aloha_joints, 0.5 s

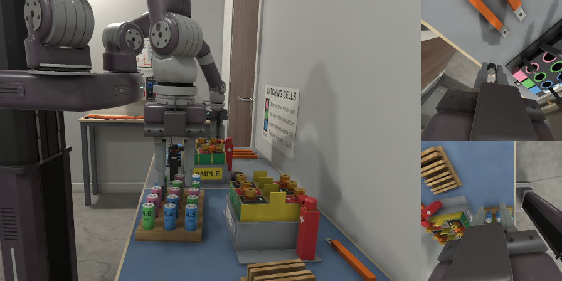R joints 30 15 43 106 0 15 51, 322 -337 179, 0 0 -100, -99 -16 0, 35. L joints 53 64 24 54 0 36 -102, 361 586 67, 1 1 -100, -75 -66 -1, 20. Torso joints 825. Base. Camera 404 -817 349, -5 98 -21, 100 6 3
[0.925, 1.124, 0.419, 0.951, 0.004, 0.635, -1.781, 0.22, 0.523, 0.268, 0.759, 1.847, 0.004, 0.270, 0.886, 0.37, 0.825, 0.000, 0.000, 0.000]

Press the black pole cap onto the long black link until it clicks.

[0.838, 0.712, 0.508, 1.270, 0.011, 0.647, -1.775, 0.00, 0.524, 0.268, 0.758, 1.846, 0.005, 0.271, 0.885, 0.37, 0.825, 0.000, 0.000, 0.000]
